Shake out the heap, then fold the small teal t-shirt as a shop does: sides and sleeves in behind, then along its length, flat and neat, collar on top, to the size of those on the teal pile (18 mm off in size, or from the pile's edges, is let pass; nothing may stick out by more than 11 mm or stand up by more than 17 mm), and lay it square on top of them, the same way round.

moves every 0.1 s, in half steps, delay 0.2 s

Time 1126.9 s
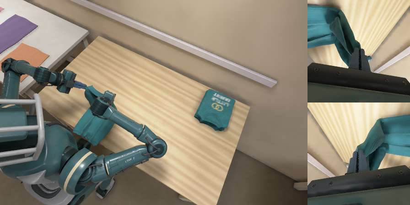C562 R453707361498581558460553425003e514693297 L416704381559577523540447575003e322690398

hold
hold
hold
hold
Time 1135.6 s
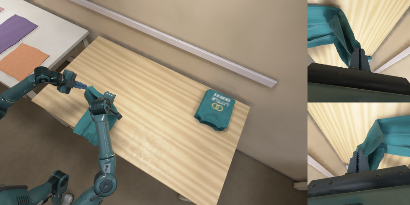C562 R453707360499581558460553425003e462690259 L416704380559578523540447575003e323689333

R504502506 L506500508 B496500500
R501500503 B497500500
R501500503 L501500503
hold
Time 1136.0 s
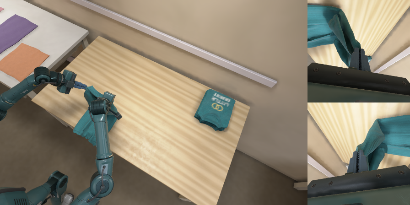C562 R453707360499581558460553425003e460689259 L416704380559577523540447575003e324689332

hold
hold
hold
hold
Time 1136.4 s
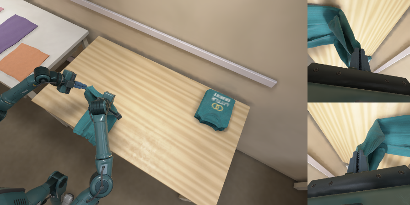C562 R453707360499581558460553425003e460689259 L416704380559577523540447575003e324689332

hold
R492502480505500498500 L489502483503500497500
R482504462510498497500 L478504465508500494500
R478504450512498496500 L473504456509500493500
R477504452511496498500 L475504457509502493500
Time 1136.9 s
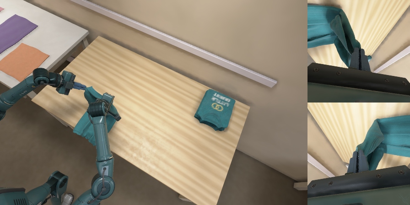C562 R452707358500580560460555427003e462690258 L415705378560576525539445574003e322690332

R479510458511496498500 L478510460509502493500
R481514464510498497500 L479514463508502494500
R482514466510498497500 L482516466506502494500
R482516468509498499500 L482518468506502494500
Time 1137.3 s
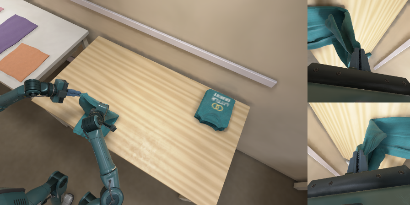C562 R446709347500574567463563431003e472698246 L409707368564570530537437569003e307696333

R483516469509498499500 L482516466508502494500
R483516469510498497500 L482516466508500496500
R483520469510498497500 L483520469506500496500
R485524471510498497500 L483524471506502494500
